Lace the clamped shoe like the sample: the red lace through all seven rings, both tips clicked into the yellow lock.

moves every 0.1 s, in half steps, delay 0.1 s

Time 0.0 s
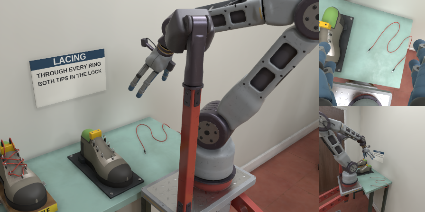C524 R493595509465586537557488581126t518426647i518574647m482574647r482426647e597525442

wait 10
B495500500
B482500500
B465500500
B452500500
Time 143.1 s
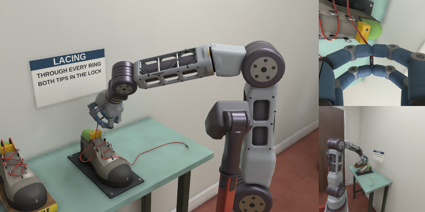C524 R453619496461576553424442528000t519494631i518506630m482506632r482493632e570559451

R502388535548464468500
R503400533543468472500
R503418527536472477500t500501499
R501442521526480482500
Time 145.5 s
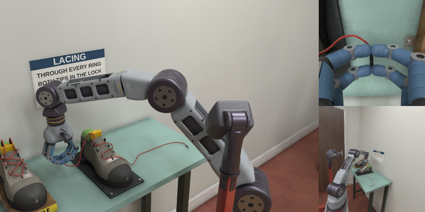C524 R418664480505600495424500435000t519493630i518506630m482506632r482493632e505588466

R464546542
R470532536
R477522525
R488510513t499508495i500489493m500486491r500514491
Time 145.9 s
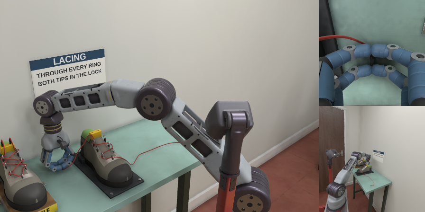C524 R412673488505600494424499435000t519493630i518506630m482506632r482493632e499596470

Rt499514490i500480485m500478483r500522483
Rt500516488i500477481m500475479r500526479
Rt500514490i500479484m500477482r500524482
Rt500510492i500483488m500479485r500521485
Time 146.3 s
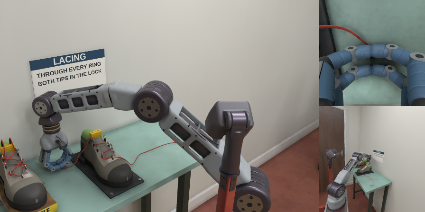C524 R410673489504600494424499434000t518495629i518505629m482506631r482493631e498596470

Rt500504495i500491492m500486489r500514489
Rt500492500i500505499m500500496r500501496
Rt500483503i500516502m500511499r500491499
Rt500484503i500517503m500512500r500489500
Rt500491501i500512502m500511501r500489501
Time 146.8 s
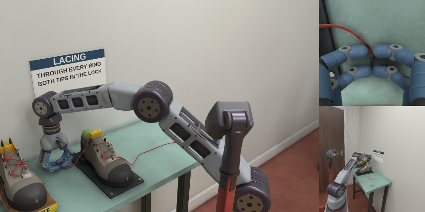C524 R410674489504600494424499434020t518481631i518516630m482513630r482487630e498597471

Rm500505501r500495501
Rt500501499i500501500
Rt500502500i500499500
hold
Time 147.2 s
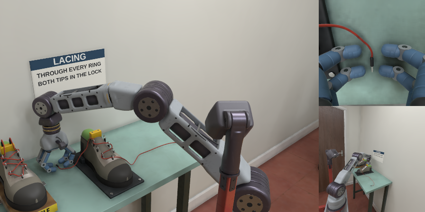C524 R410674489504600494424499434026t518479630i518521631m482518631r482482631e498596470

R500498500t500502500i500498500
R500490500
R502478499
R503458497502500506500i500499500
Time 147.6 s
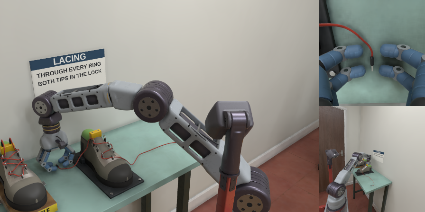C524 R410672489504600494424499434022t518481631i518519631m482518631r482482631e499596470

R507438495504502511500t500501500i500499500
R516412492503506520500
R531400491501514527500
R555400493497532535500
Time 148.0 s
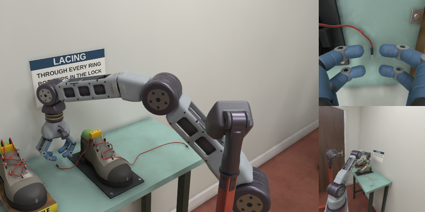C524 R413656488491600496422491438021t518482631i518518631m482518631r482482631e510584468

R575414497493548541500
R587426499487558543500
R589434498486560543500
R591440500484560540500
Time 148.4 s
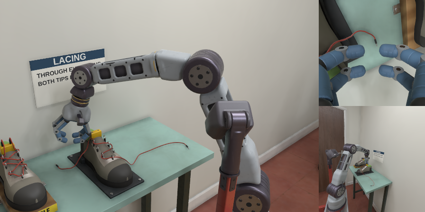C524 R428640487462592498412463472020t518482630i518518631m482518631r482482631e541566461

R591440500484562540500
R594454501482564534500
R591458510481566530500
R589470517478566523500
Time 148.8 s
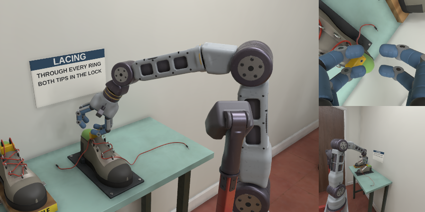C524 R446629489441580510421441516020t518482631i518518631m482518631r482482631e571559452

R588480522474566516500
R587492529469566509500
R585502536465566504500
R583514543461566497500
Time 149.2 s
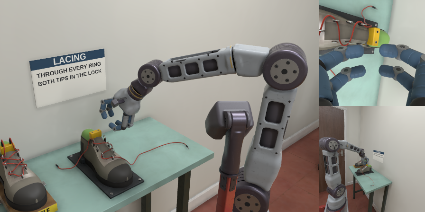C524 R464626494442579521444443560020t518482631i518518631m482518631r482482631e587559446

R580522546458564494500
R579526549457562492500
R579526549459562491500
R579528550461562491500
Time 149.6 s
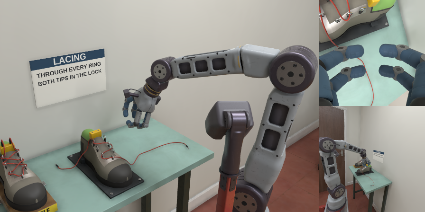C524 R481631504455587519477468592020t518482631i518518631m482518631r482482631e588560443

R579528550462564490500
R579528550466566489500
R579528549472568487500
R581528548476568485500
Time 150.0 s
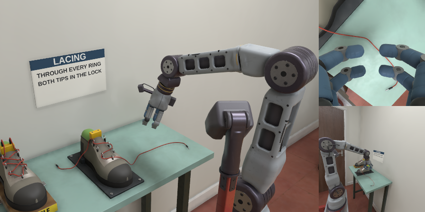C524 R498637514468594514520492598020t518482631i518518631m482518631r482482631e585560442

R579528549478570485500
R579528549479570484500
R577528549481570483500
R579530549481570483500
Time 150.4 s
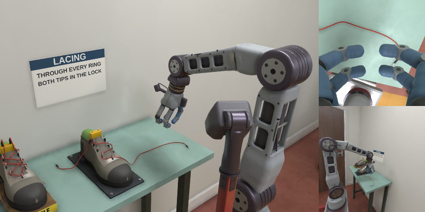C524 R514643523484598510564502577020t518482631i518518631m482518631r482482631e581559445

R577536549483570483500
R571550545484564484500
R558564539487554488500
R541574526490536491500
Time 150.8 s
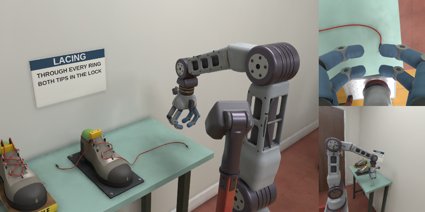C524 R529653532497600502591502541020t518482631i518518631m482518631r482482631e575559454

R522574514495520493500
R508562506
R503546501
R500524500
